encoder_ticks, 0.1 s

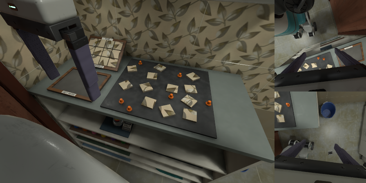R joints 135 61 -118 102 -67 98 -142, 417 -335 221, 0 0 -100, 0 -100 0, 128. L joints 8 124 30 130 -40 93 -132, 248 278 275, 0 0 -100, 0 100 0, 128. Torso joints 314. Base. Head 30 46. Camera 138 41 465, 61 35 -72, 50 -87 0
3588,2739,702,3214,1285,3159,432,128,2142,3462,2390,3525,1597,3106,550,128,314,0,0,2048,2388,2569

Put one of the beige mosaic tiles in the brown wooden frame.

3589,2743,702,3214,1284,3161,430,128,2140,3464,2390,3525,1598,3105,549,128,314,20,-1,1999,2388,2569
